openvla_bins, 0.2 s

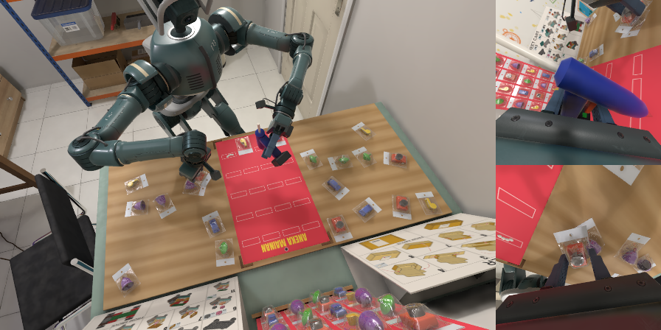R -178 30 862, -17 41 90, -46 77 -44, 40. L 60 -35 798, -39 92 -9, -11 5 99, 44. Base. Camera 1661, -5 -51 -86

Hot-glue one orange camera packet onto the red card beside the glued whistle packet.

146 94 147 130 152 169 89 128 128 128 128 128 128 95 128 128 128
